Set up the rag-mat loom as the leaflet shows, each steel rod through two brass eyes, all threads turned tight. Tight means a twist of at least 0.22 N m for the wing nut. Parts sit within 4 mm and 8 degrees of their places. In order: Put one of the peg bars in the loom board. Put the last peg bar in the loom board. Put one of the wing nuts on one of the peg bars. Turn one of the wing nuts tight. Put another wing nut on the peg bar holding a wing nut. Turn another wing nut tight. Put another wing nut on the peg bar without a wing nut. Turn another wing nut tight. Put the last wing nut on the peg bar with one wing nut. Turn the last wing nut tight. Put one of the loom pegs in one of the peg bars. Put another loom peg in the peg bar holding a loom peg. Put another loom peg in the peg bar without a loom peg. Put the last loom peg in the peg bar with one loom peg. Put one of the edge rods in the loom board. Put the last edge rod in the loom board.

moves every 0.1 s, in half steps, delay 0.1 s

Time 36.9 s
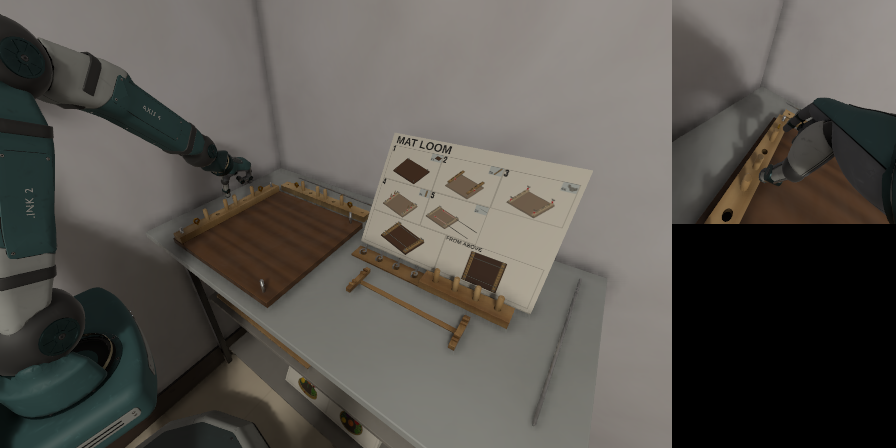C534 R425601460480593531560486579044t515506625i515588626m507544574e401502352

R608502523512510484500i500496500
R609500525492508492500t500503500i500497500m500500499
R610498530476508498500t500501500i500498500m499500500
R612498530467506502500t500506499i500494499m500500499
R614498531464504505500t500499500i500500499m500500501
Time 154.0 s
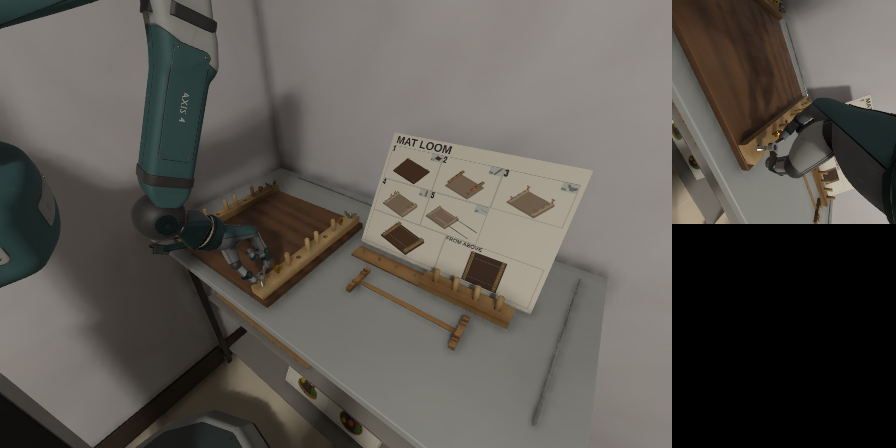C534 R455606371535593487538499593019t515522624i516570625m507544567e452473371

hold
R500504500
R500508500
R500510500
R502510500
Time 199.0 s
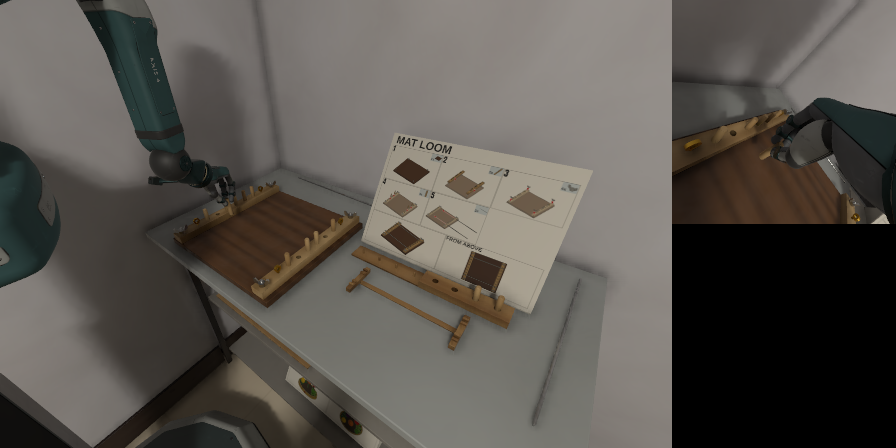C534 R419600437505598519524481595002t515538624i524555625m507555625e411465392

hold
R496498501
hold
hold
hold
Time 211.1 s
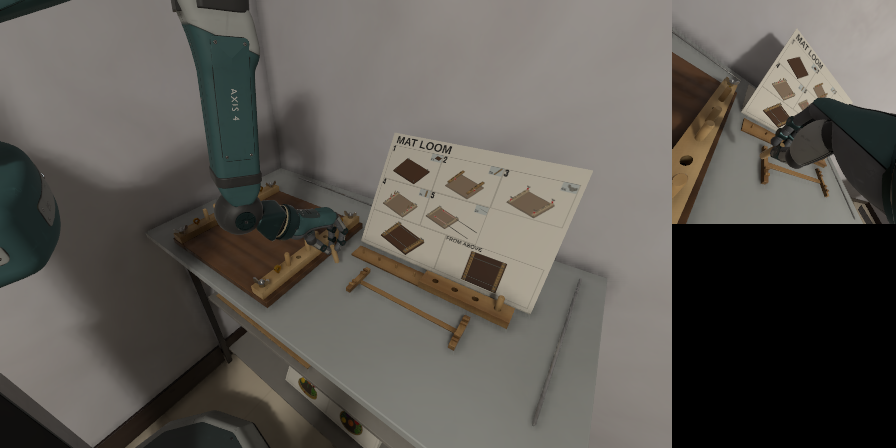C534 R488601383521597513581475553001t515538624i524552625m506556625e458468360

R445500521486488521500
R468500513
hold
hold
hold
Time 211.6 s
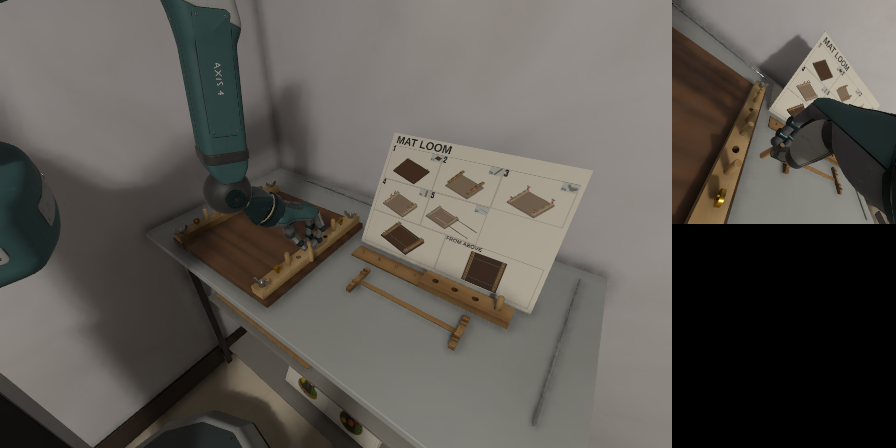C534 R480601386512599508580486558001t515538624i524552625m506556625e454464362

hold
hold
R482502516500494502500
R464504530500488502500
R456510534500486500500t499510497
R464514528500488500500
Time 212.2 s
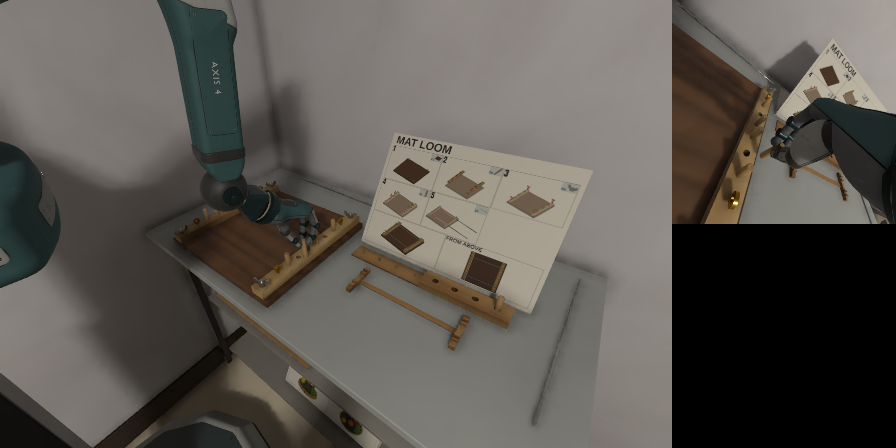C534 R476601390511599508577487562001t515538624i524552625m506556625e452464365

R480510516
hold
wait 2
R500500502
hold
R500500502
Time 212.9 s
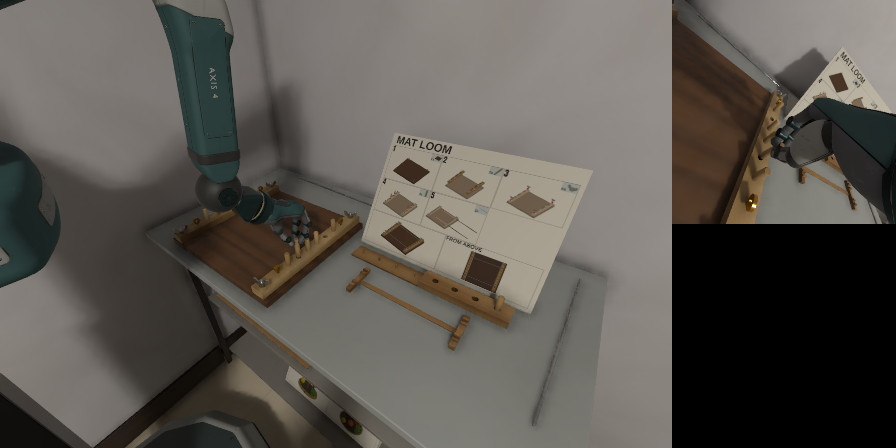C534 R472603393510599509574487565001t515538624i524552625m506556625e451466369

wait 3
R500502500
R500506498t499509496i499497499m500493496
R500508498
R500510498
R500510500
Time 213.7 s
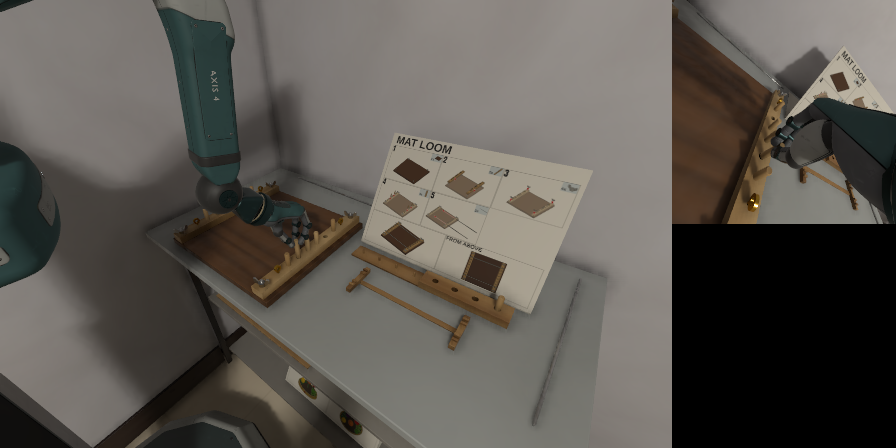C534 R472604393510599509574487565001t515538624i524551625m506556624e451467369

R500510500
R500510500
R500512500
R502512500
R502510500
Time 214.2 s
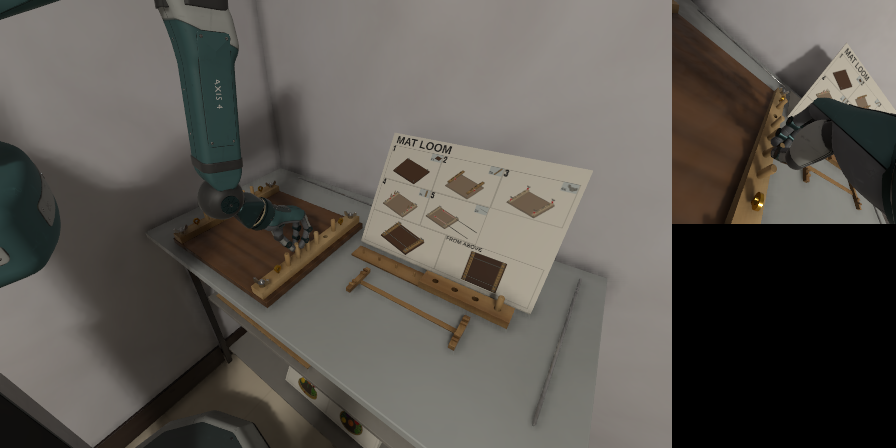C534 R472607393510599509574487565001t515537623i524551625m506556624e452470370

R500508500
hold
hold
hold
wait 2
R500500498
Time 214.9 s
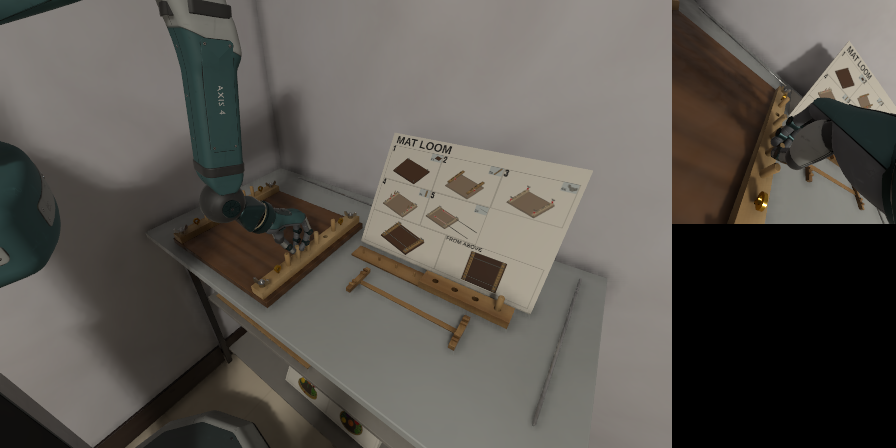C534 R472608393510599509574487565001t515537623i524551625m506556624e452472370

hold
hold
hold
Rt499505499i500499500m500497499
Rt500499500i500499500m500499500
Rt500498500i500502500m500502500
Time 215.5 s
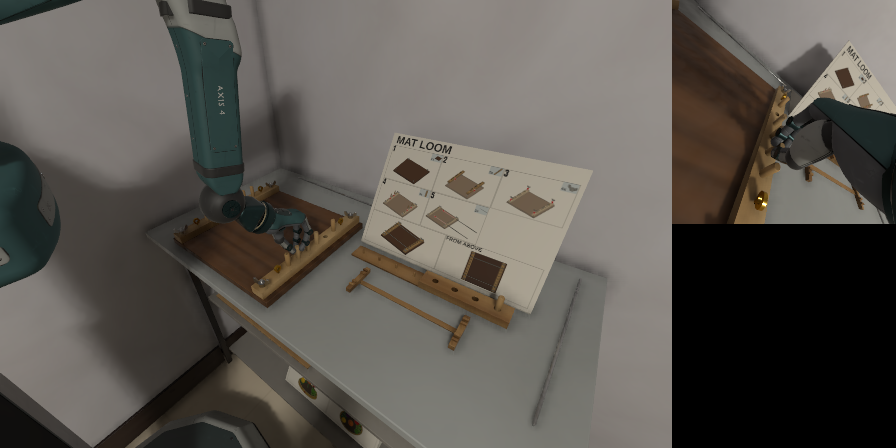C534 R472608393510599509574487565002t515537624i524551625m506557625e452472370

Rt500497500i500504500m500503500
hold
hold
Rt500501500
Rm500499500
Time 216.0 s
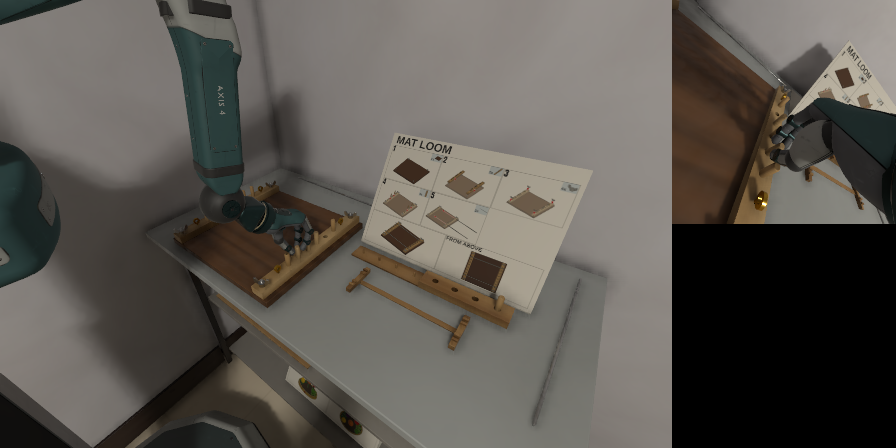C534 R472608393510599509574487565007t515535624i524555625m506559625e452472370

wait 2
R505478497500502500500
R516460494500504498500t500496500i500506500m500504500
R548466481506512493500t500492500i500512500m500508500
R581488467509520488500
R601502459513522481500
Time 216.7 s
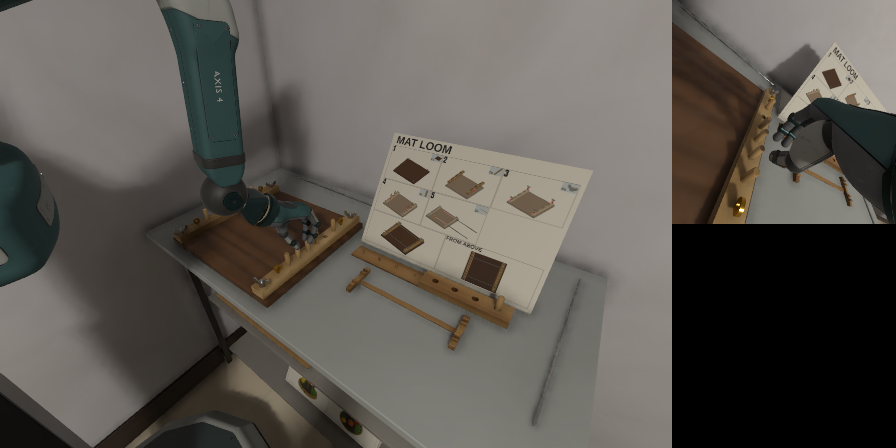C534 R479603390514598511578483561018t515530624i524563625m506564625e453467367

R604506456517522473500
R600506455518522469500
R600506455518520468500m500501500
R604508456517518465500
R604508456515518467500t500499500
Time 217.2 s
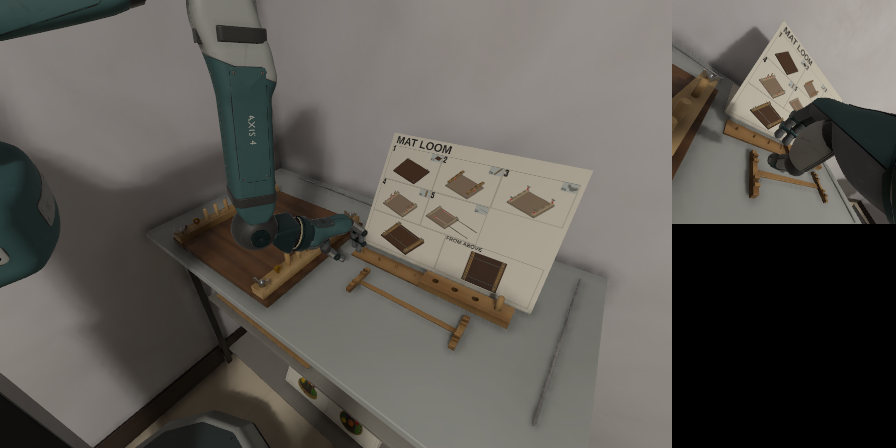C534 R506604380539590520580456541025t515527624i524568625m506567625e465479356

R602508455511518472500
R604506456508516477500
R606504456502516490500
R608502457499514504500
R609502459493514519500
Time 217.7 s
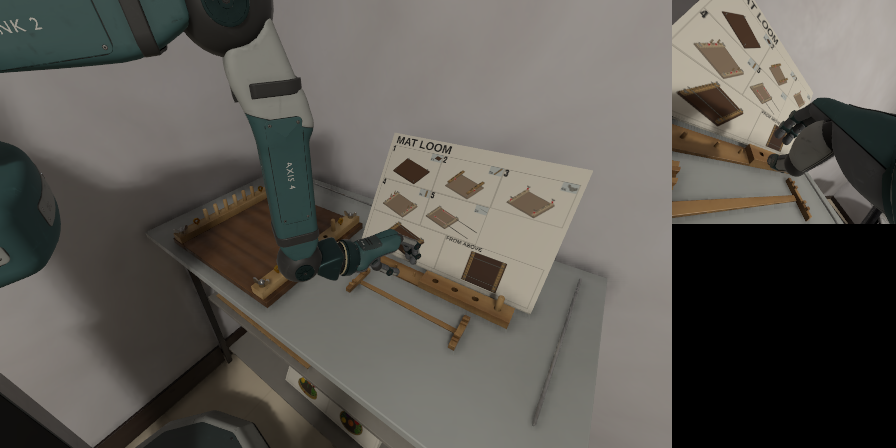C534 R534605370556580519576440526026t515526624i524568625m506568625e472492346

R611500460491512529500
R611498460491512537500
R611498460490512539500
R612500458490510539500
R605500460491510537500
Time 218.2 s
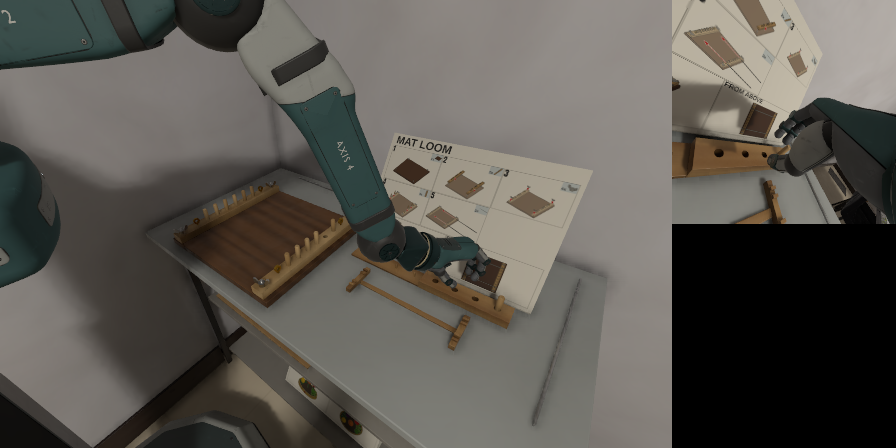C534 R561606360533594508592466521026t515526624i524568625m506568625e475490337

R584498468494508532500
R560498476497506522500
R532498487497502512500
hold
hold
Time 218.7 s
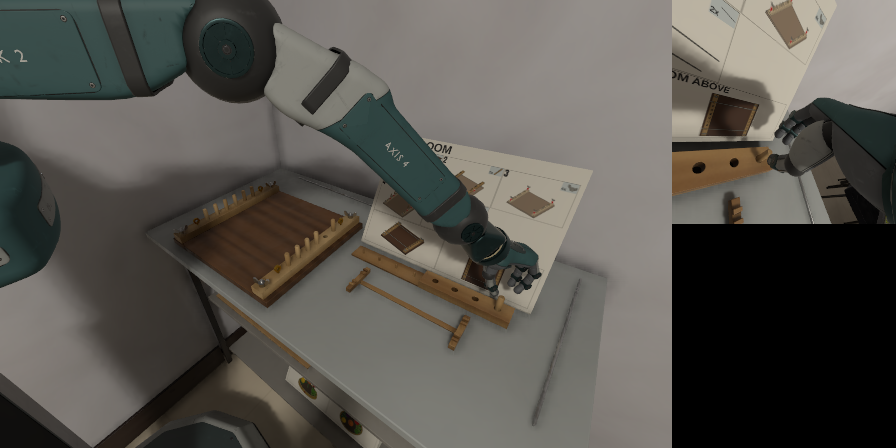C534 R577606354513599502598487517026t515526624i524568625m506568625e476501332

hold
R500514498
R498528500500500498500
R498536500
R500532500
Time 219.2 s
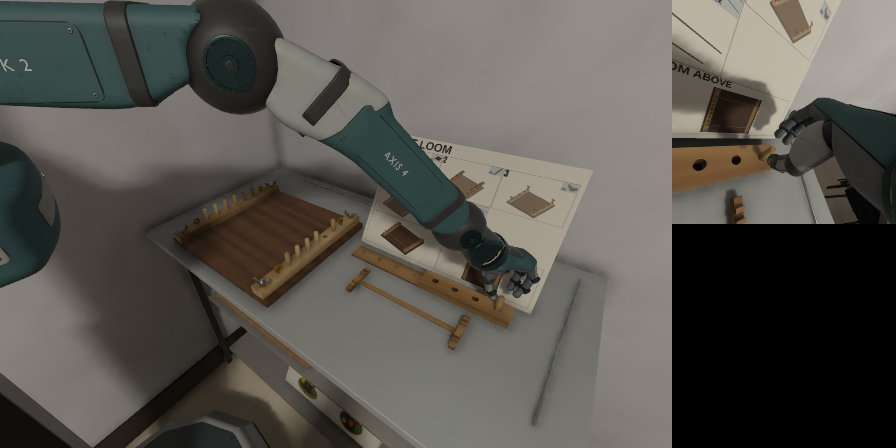C534 R577610354514599502597486517026t515526624i524568625m506568625e476503332

R500520500
hold
hold
Rt501504500i500495500m500496500
hold
Ri500495500m500496501
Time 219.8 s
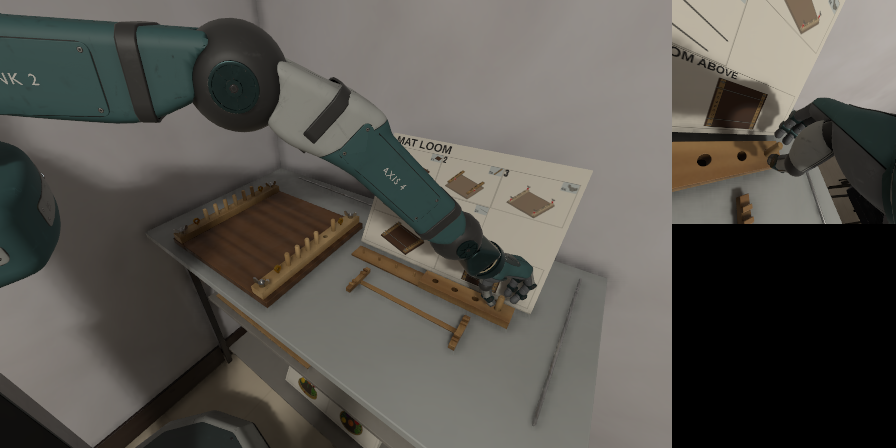C534 R577613354514599502597486517025t515527624i524567625m506567625e476508332

Rt500503501i499494500m500496500
Ri500495500m500495500
Rt500503501i500494500m500494500
Rt500505500i500494500m500495500
Rt500506500i500494500m500495500
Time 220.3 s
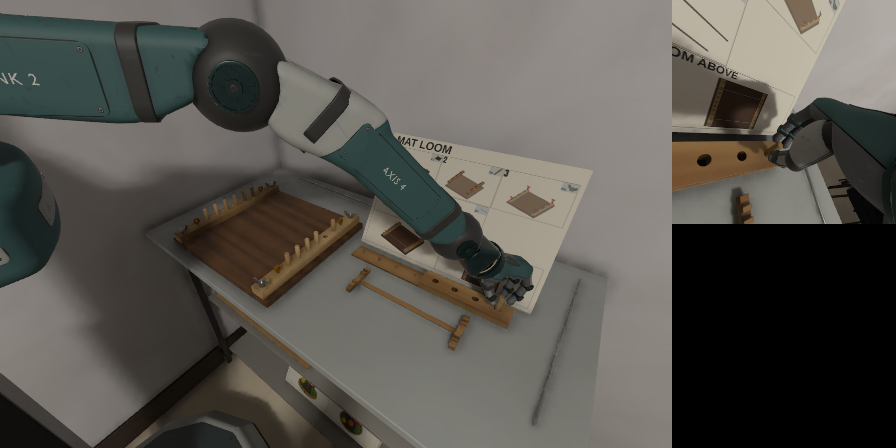C534 R577613354514599502597486517011t515532625i524557626m506559626e476508332

Rt500506500i500494500m500495500
Rt500502499i500497499m500499499
Rt500506498i499497498m500498498
Rt501510496i498496498m500496497
Rt501513495i498496498m500494497
